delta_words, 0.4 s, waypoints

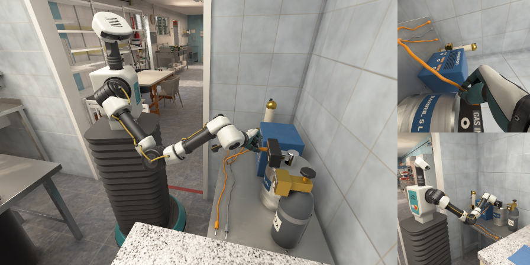R 256 450 652, 70 72 3, 22 -25 94, 0, tips 15 40 124, 17 51 125, 7 45 63, -10 42 56, -22 42 51. Base. Camera 711, 0 49 87, 100 1 0

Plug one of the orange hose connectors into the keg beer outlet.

R left 2 down 1 away 1 tipaway 0 open 1t506539477i509461474m500499501r500501499l500500500 B501500500
